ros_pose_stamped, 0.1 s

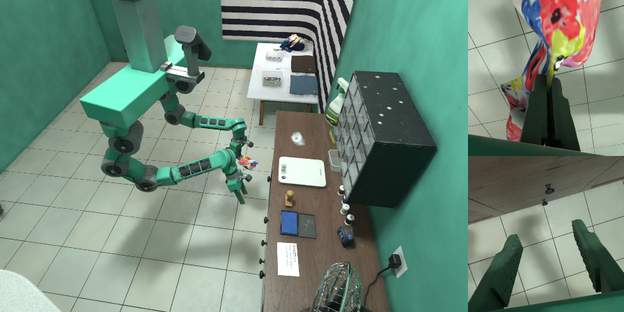R 444 -80 719, 43 -9 -90, 19 -96 19, 60. L 269 270 611, 0 0 -100, -26 -97 0, 3. Base. Camera 723 -813 1820, -29 64 -72, 92 39 -2
right_pose: {position: {x: 0.4435, y: -0.0802, z: 0.7188}, orientation: {x: 0.968, y: 0.114, z: 0.212, w: 0.071}}
right_gripper: {position: 0.0598}
left_pose: {position: {x: 0.2691, y: 0.2700, z: 0.6107}, orientation: {x: 0.991, y: -0.131, z: 0.000, w: 0.000}}
left_gripper: {position: 0.0028}
base: {forward: 0.0000, left: 0.0000, turn_left: 0.000}

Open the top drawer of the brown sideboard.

right_pose: {position: {x: 0.4751, y: -0.1140, z: 0.6870}, orientation: {x: 0.948, y: 0.143, z: 0.270, w: 0.092}}
left_pose: {position: {x: 0.2694, y: 0.2705, z: 0.6110}, orientation: {x: 0.991, y: -0.131, z: 0.000, w: 0.000}}
left_gripper: {position: 0.0053}
base: {forward: 0.0000, left: 0.0001, turn_left: 0.000}
